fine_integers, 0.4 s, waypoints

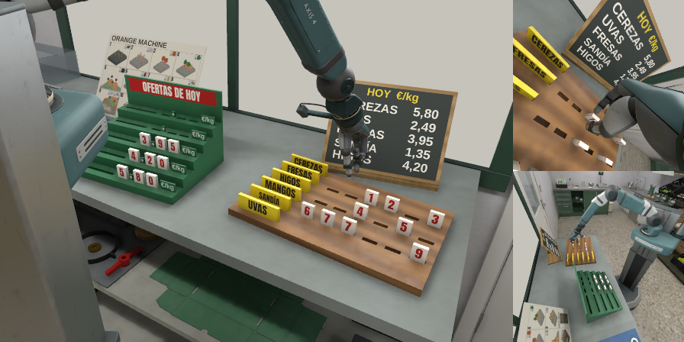R 379 -563 112, -25 -6 -97, 75 -64 -15, 10, tips 15 29 124, 16 64 125, 6 43 74. Base. Camera -441 -326 567, 87 -1 -49, 0 -100 2
37878,-56348,11180,-27761,-13025,4001,1017,1505,2876,12445,1558,6444,12495,630,4342,7424,0,0,0

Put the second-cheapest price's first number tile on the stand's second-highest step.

34865,-65939,8034,-27049,-13141,4969,1042,1518,2872,12444,1546,6475,12496,622,4324,7414,-11,-1,2
